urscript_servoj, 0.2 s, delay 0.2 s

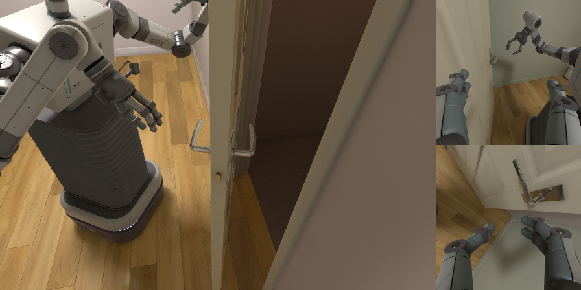R joints 81 59 -32 116 -106 104 -127, 562 -266 1075, 52 8 -85, 84 -21 50, 44, tips 0 -31 146, 12 30 147, -12 30 147. L joints 53 41 5 109 -66 88 -120, 497 207 1189, 17 -95 -26, -98 -19 4, 126, tips 0 75 145, 12 -74 147, -12 -74 147. Torso joints 155. Camera 897 -684 1506, -24 67 -70, 94 34 1
servoj([1.4156, 1.0310, -0.5501, 2.0250, -1.8579, 1.8207, -2.2104]) # right
rq_move(167) # right
set_thumb([0.000, -0.031, 0.146]) # right
set_index([0.012, 0.030, 0.147]) # right
set_middle([-0.012, 0.030, 0.147]) # right
servoj([0.9170, 0.7145, 0.0867, 1.8938, -1.1591, 1.5438, -2.0894]) # left
rq_move(0) # left
set_thumb([0.000, 0.075, 0.145]) # left
set_index([0.012, -0.074, 0.147]) # left
set_middle([-0.012, -0.074, 0.147]) # left
set_torso([0.155])

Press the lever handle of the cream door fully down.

servoj([1.8225, 0.7748, -1.0560, 1.8295, -1.9778, 1.9067, -2.2181]) # right
servoj([0.9098, 0.7137, 0.0902, 1.8965, -1.1591, 1.5437, -2.0914]) # left
set_torso([0.157])
